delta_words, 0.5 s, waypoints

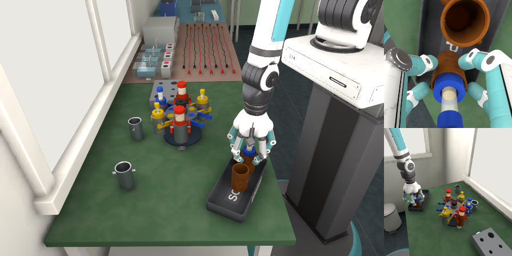R 153 542 615, -1 100 0, -36 0 93, 54, tips 0 -35 146, 34 -11 147, 21 29 147, -20 29 147, -33 -11 146. Base. Camera 615, -2 59 81, 100 3 0

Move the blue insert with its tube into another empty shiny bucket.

R left 1 up 18 near 1 tipright 1 close 9t500504500i495502500m497496500r503496500l504502500 B500500500
